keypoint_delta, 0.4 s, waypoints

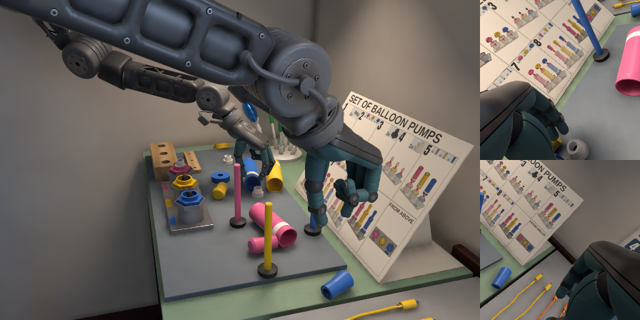R 119 271 472, -1 100 1, 85 0 52, 14, tips 15 26 124, 15 68 125, 7 43 74, -10 40 66. L 28 451 991, 1 100 0, -96 1 28, 32, tips 15 -23 124, 23 -70 126, 7 -70 125, -10 -40 66. Base. Camera 1285, 0 38 92, 100 1 0

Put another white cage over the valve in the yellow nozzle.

R501499500496501498503501503t500500500i500500500r500500499 L515520495496500501504500499t500500500i500500500r500500500 B500500500
